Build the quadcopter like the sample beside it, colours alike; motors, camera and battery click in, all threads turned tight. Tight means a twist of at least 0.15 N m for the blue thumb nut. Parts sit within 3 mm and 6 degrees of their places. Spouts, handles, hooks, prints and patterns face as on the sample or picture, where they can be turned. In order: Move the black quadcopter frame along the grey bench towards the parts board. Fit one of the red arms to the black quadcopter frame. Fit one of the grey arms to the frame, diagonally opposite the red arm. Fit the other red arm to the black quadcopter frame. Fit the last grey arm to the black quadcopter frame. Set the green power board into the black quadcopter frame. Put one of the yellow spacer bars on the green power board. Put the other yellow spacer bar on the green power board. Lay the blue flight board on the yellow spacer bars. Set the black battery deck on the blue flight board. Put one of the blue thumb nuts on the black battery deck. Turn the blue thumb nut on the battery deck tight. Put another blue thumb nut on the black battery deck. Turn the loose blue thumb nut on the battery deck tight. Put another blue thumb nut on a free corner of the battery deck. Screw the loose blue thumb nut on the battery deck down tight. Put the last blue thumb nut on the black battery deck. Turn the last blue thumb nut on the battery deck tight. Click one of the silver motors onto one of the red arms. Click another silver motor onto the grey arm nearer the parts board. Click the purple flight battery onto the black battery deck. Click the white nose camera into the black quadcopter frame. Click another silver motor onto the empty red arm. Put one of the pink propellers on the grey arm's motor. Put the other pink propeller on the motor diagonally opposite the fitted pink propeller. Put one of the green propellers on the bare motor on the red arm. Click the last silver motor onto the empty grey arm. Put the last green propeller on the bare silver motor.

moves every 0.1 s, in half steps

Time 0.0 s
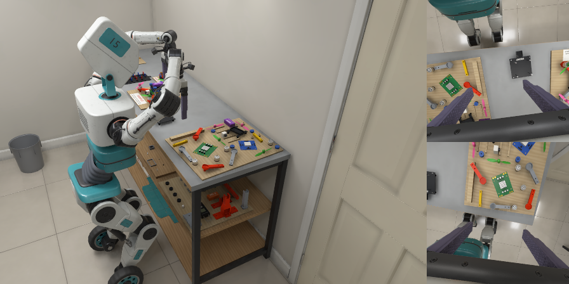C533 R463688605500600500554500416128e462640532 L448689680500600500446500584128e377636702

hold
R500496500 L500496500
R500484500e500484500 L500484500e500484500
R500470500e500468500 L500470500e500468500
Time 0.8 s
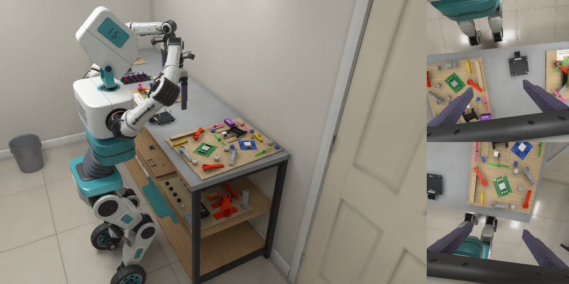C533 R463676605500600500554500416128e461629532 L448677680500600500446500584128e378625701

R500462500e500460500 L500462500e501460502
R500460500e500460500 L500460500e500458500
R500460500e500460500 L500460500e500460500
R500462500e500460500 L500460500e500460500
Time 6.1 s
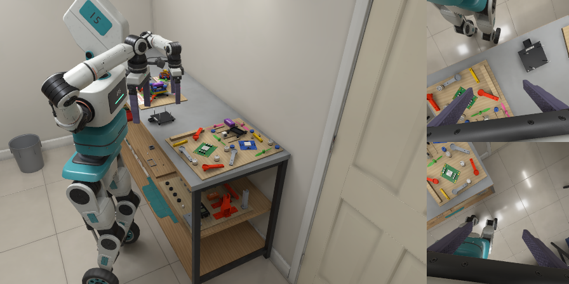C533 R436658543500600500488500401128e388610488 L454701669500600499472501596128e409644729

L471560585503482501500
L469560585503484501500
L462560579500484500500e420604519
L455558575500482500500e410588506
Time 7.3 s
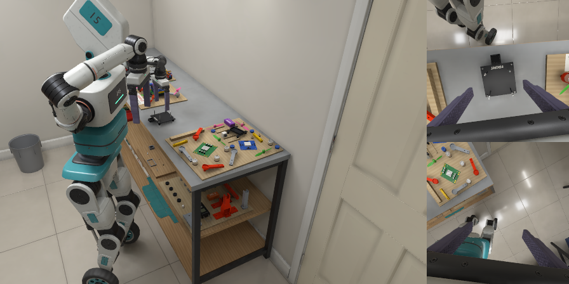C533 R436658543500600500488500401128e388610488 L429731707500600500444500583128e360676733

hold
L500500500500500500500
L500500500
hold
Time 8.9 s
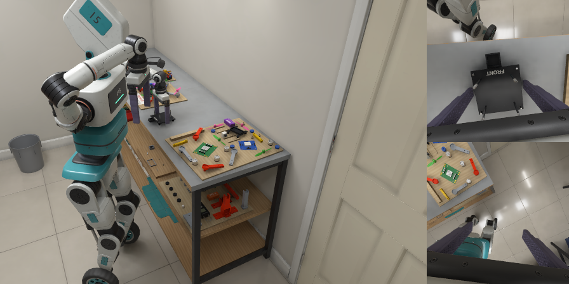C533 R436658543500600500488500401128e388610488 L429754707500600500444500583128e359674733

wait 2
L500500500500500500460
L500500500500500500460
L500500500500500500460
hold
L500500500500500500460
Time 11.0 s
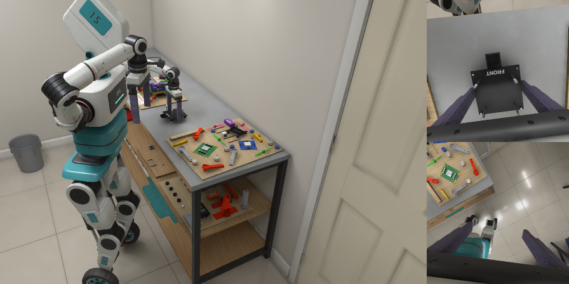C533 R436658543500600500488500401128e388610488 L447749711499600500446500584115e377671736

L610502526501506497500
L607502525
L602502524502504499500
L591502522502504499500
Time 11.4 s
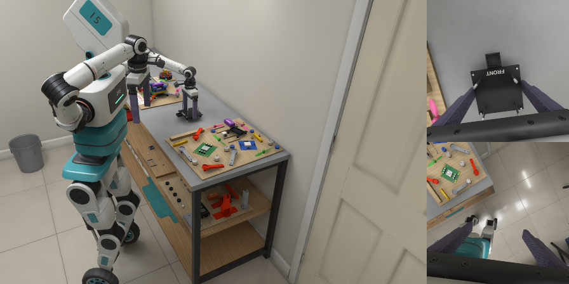C533 R436658543500600500488500401128e388610488 L473750717499600500450500586115e400665735

L576504518
L548514513501502497500
L523522506e528494488
L507520503
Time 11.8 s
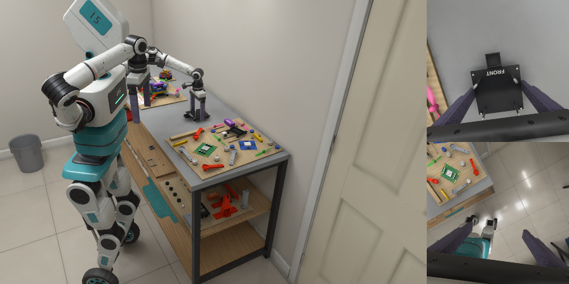C533 R436658543500600500488500401128e388610488 L482753719500600500451500587115e411662731

L503510501
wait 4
L500502500500500500513
hold
hold
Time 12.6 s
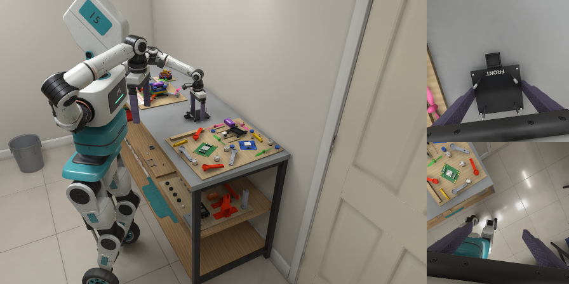C533 R436658543500600500488500401128e388610488 L482754719500600500450500587115e412662731

hold
hold
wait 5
L498498501
L498490501
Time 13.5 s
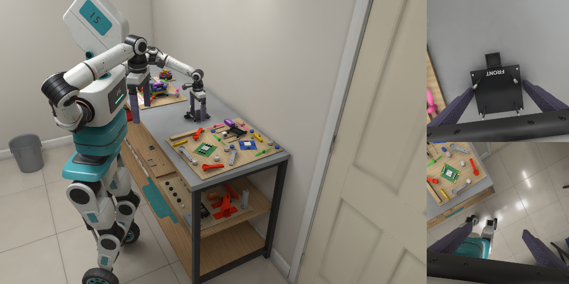C533 R436658543500600500488500401128e388610488 L482754720500600500450500587128e412662731

L500476500
L502456499
L502438499
L500432500
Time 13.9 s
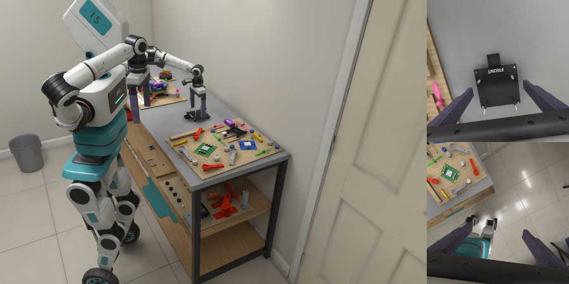C533 R436658543500600500488500401128e388610488 L482745719501600500450500587128e410661732

L500434500
L500450500
L500466500
L500480500
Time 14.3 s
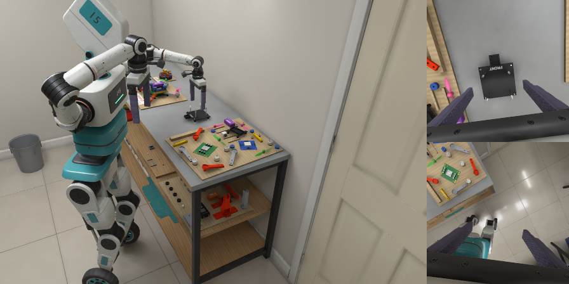C533 R436658543500600500488500401128e388610488 L482734720501600500450500587128e408660733

L500488500
hold
hold
hold
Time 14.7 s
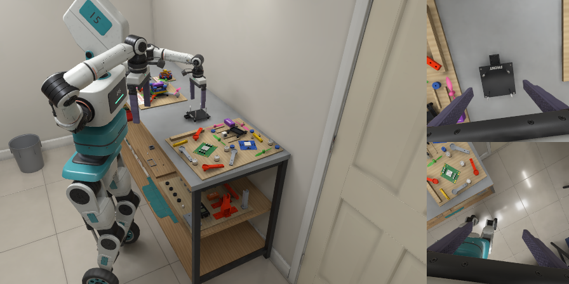C533 R436658543500600500488500401128e388610488 L482732720500600500450500587128e408660733

L500502490500498500460
L501504477500492500460
L502506457500484500460
L504508439500478500460
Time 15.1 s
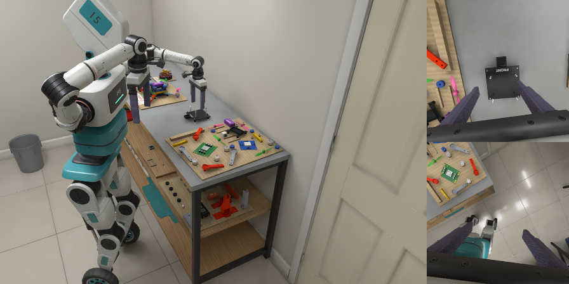C533 R436658543500600500488500401128e388610488 L483733713500600500443500582085e409660732

L503510420500472500460e530486487
L504512407498468501460e535480483
L505512402498466501475
L504512400500464500500
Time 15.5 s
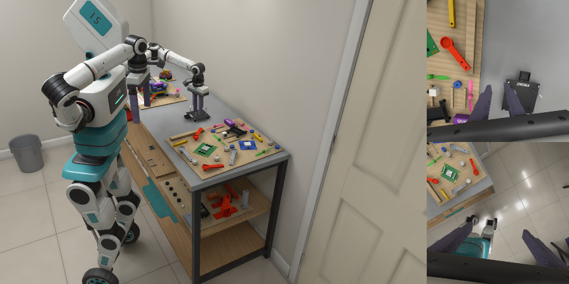C533 R436658543500600500488500401128e388610488 L484736693500600501425499566032e417656728

L504514400500464500500
L505514402497464499500
L505512405497464499500
L502512408499466498500
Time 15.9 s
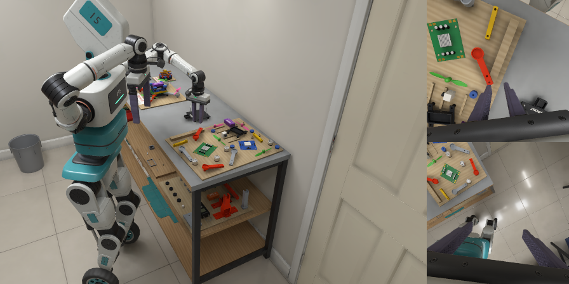C533 R436658543500600500488500401128e388610488 L484739674500600500412500547032e429654721

L502510418500472500500
L503508434498476501500e540490463
L503506454497482499500
L502504467499488498500
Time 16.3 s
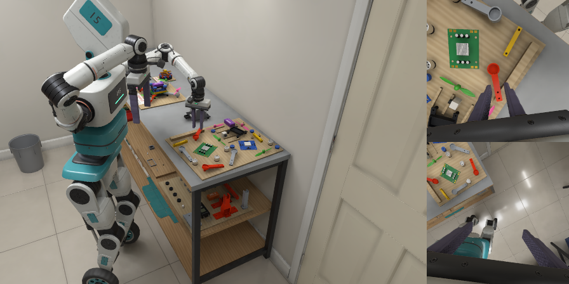C533 R436658543500600500488500401128e388610488 L485741659500600500404500529032e437653713

L501502480
L502502489500496500500
hold
hold
hold
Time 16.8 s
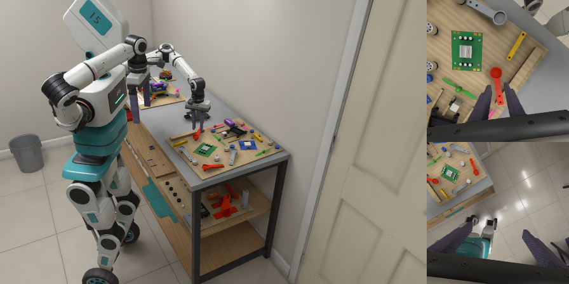C533 R436658543500600500488500401128e388610488 L485741656500600500404500526032e439653712

hold
L500506500
L500514500
L501524502
L501530502
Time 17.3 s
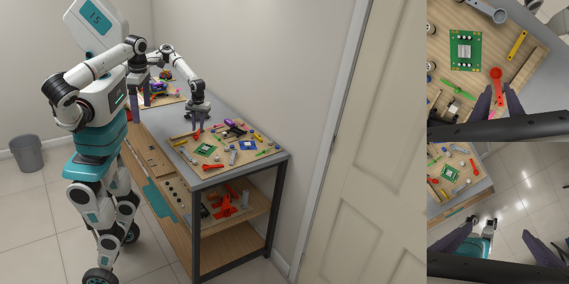C533 R436658543500600500488500401128e388610488 L485744656500600500404500526032e439654711

L500528500
L500520500
L500512500
L500508500
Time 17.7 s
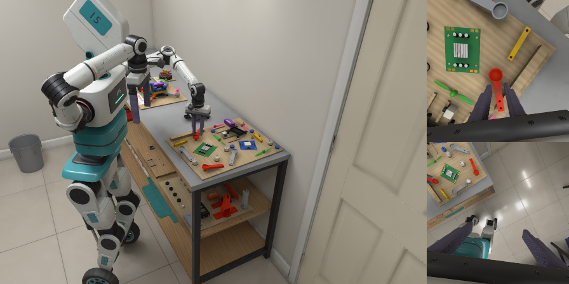C533 R436658543500600500488500401128e388610488 L485749656500600500404500526032e440656711

hold
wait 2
L500498500500500500468
hold
L500500500
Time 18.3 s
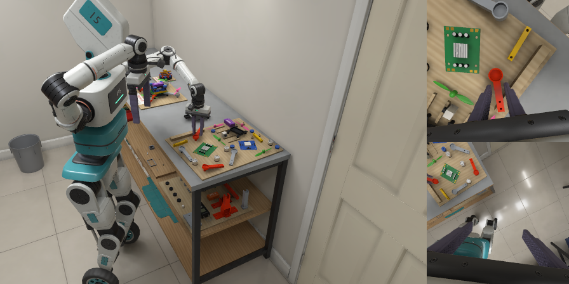C533 R436658543500600500488500401128e388610488 L485749656500600500404500526032e440656711

hold
hold
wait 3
L500490500
L499478503
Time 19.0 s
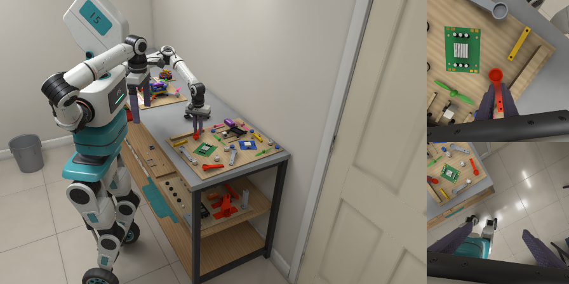C533 R436658543500600500488500401128e388610488 L485747657500600500404500526017e440656711

L499460513
L495448528
L491452557
L485462583e440494551
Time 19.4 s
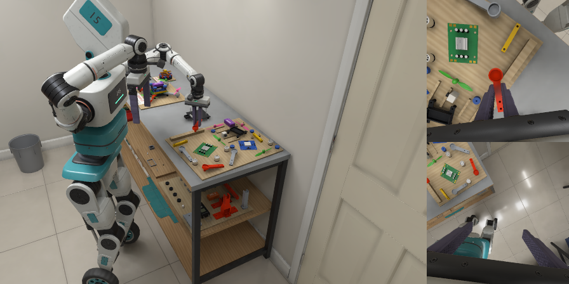C533 R436658543500600500488500401128e388610488 L484738666500600500404500526017e434653717

L484470596e433502554
L485474598e432510549
L487476597e438514540
L486478592e442512533
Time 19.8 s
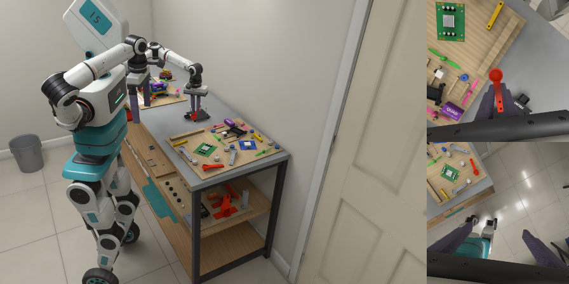C533 R436658543500600500488500401128e388610488 L480732687500600500404500526017e419655727

L488480581
L488484567
L492488549
L496492532500500500500
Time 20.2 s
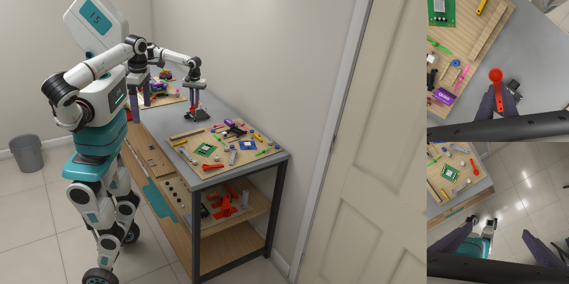C533 R436658543500600500488500401128e388610488 L478729700500600500404500527017e411658732

L498494518
L500496510
hold
hold
hold
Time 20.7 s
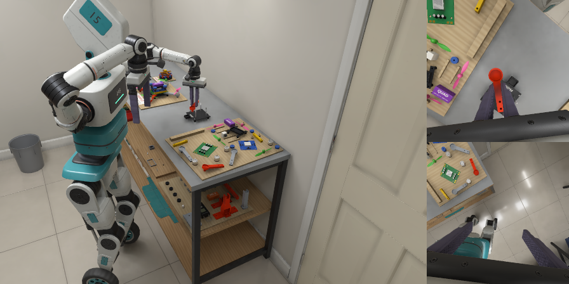C533 R436658543500600500488500401128e388610488 L478728702500600500404500526017e409658732

L497502492
L495504482
L491506470
L492508464
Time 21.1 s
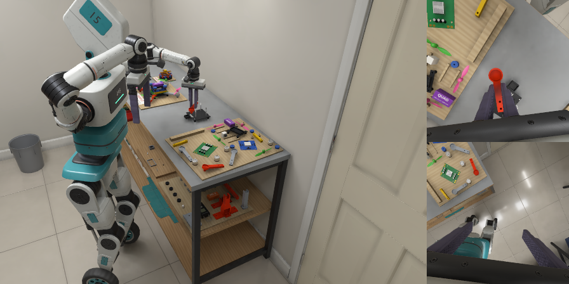C533 R436658543500600500488500401128e388610488 L477729698500600500404500526017e410658732

L495510475
L496512488
L498514497
L500514500
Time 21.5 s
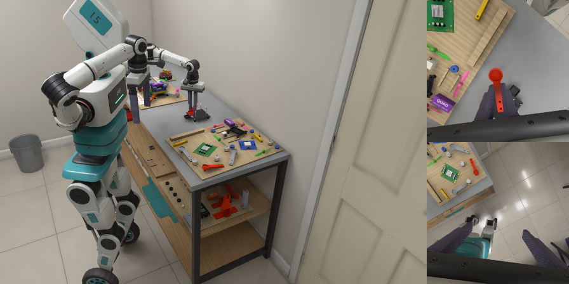C533 R436658543500600500488500401128e388610488 L476732695500600500404500527017e411658732

L501518502
L500522500
L500532500
L500540500
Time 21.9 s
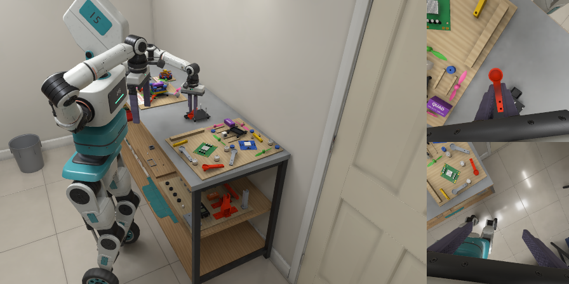C533 R436658543500600500488500401128e388610488 L476738695500600500404500527017e411659731

L500544500
L500544500
L500542500
L500536500e511500495
